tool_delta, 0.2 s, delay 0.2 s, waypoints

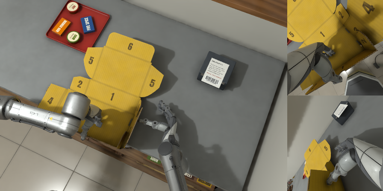R 22 1177 396, -74 18 65, 65 43 62, 104, tips 9 -10 133, 25 113 135, 6 112 136, -11 113 131. L -214 1205 332, -22 86 -47, -34 -52 -79, 91, tips 11 -6 134, 25 -113 135, 7 -114 134, -11 -113 131. Base. Camera 1253, -1 93 37, 100 1 0

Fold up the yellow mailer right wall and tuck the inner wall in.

R507514522505498516500t500500500i500499500m500499500r500500500 L499496512496501501510t500498500i501500500m502477495 B500500500
